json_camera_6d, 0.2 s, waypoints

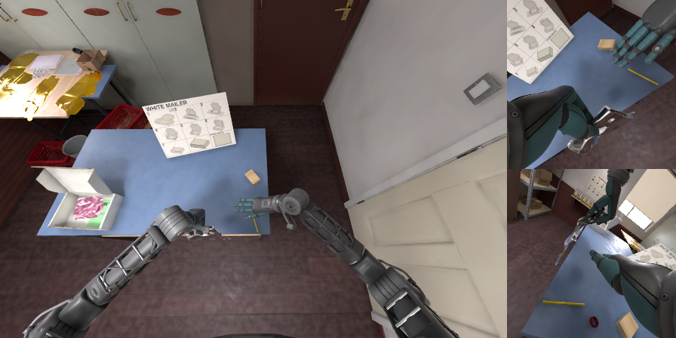R 25 193 751, -8 43 90, -99 -16 -1, 30, tips 56 104 75, 27 144 96, 4 154 102, -18 145 97. L -203 240 665, 0 80 60, 1 60 -80, 0, tips 15 -38 126, 17 -51 125, 6 -45 65, -10 -42 57. Base. Head 0 64. Camera 1661, 0 -44 -90
{"right": {"position": [0.025, 0.193, 0.751], "rotation": [-0.136, 0.887, -0.440, -0.988, -0.157, -0.011], "gripper": 0.030, "thumb": [0.056, 0.104, 0.075], "index": [0.027, 0.144, 0.096], "middle": [0.004, 0.154, 0.102], "ring": [-0.018, 0.145, 0.097]}, "left": {"position": [-0.203, 0.240, 0.665], "rotation": [1.000, -0.004, 0.006, 0.007, 0.601, -0.799], "gripper": 0.000, "thumb": [0.015, -0.038, 0.126], "index": [0.017, -0.051, 0.125], "middle": [0.006, -0.045, 0.065], "ring": [-0.010, -0.042, 0.057]}, "base": [0.000, 0.000, 0.000], "head": [-0.001, 1.116]}

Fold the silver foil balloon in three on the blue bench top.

{"right": {"position": [0.025, 0.200, 0.768], "rotation": [-0.136, 0.888, -0.439, -0.988, -0.157, -0.011], "gripper": 0.030, "thumb": [0.056, 0.104, 0.075], "index": [0.027, 0.146, 0.095], "middle": [0.004, 0.154, 0.102], "ring": [-0.018, 0.145, 0.097]}, "left": {"position": [-0.203, 0.249, 0.683], "rotation": [1.000, -0.004, 0.006, 0.007, 0.602, -0.799], "gripper": 0.000, "thumb": [0.016, -0.051, 0.122], "index": [0.018, -0.042, 0.122], "middle": [0.006, -0.045, 0.065], "ring": [-0.010, -0.042, 0.057]}, "base": [0.000, 0.000, 0.000], "head": [-0.002, 1.116]}
